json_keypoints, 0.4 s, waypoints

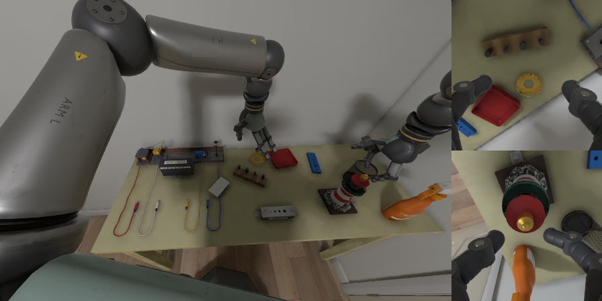R 518 -417 228, 0 0 -100, 100 -1 0, 38, tips 0 -32 144, 23 101 131, 0 24 145, -23 100 131. L 572 -1 238, 1 0 -100, 55 83 0, 70, tips 0 45 145, 23 -101 131, 0 -43 147, -23 -101 130. Base. Head 10 46. Camera 135 12 641, 68 12 -72, 17 -98 0
{"right": {"points": [517.7, -417.4, 348.0, 488.7, -416.8, 227.9, 546.8, -417.4, 228.0], "thumb": [0.0, -31.6, 144.1], "index": [23.0, 100.5, 131.0], "middle": [0.0, 24.2, 144.5], "ring": [-23.0, 100.5, 131.0]}, "left": {"points": [571.0, -0.8, 358.4, 596.6, 36.9, 238.6, 546.9, -38.2, 238.2], "thumb": [0.0, 45.1, 145.2], "index": [23.0, -101.0, 130.7], "middle": [0.0, -42.6, 146.8], "ring": [-23.0, -101.2, 130.5]}, "base": [0.0, 0.0, 0.000], "head": [0.176, 0.803]}

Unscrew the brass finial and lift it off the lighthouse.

{"right": {"points": [518.3, -416.5, 330.0, 491.9, -397.3, 210.0, 544.0, -436.7, 210.0], "thumb": [0.0, -32.4, 144.8], "index": [23.0, 103.0, 128.8], "middle": [0.0, 30.6, 146.7], "ring": [-23.0, 102.9, 128.8]}, "left": {"points": [571.0, -0.8, 358.4, 596.5, 36.8, 238.6, 547.0, -38.1, 238.2], "thumb": [0.0, 44.7, 145.2], "index": [23.0, -103.3, 129.3], "middle": [0.0, -43.1, 146.9], "ring": [-23.0, -103.3, 129.3]}, "base": [0.1, 0.0, 0.001], "head": [0.174, 0.802]}
